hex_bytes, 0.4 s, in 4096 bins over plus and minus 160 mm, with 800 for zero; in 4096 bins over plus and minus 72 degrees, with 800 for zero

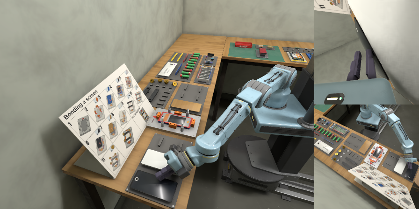R -5 594 364, -86 42 -30, 40 91 13, 13. Base. Camera 619, -2 60 80, 100 3 0

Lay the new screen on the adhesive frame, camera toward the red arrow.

7D984B74E800800800D1C800800800
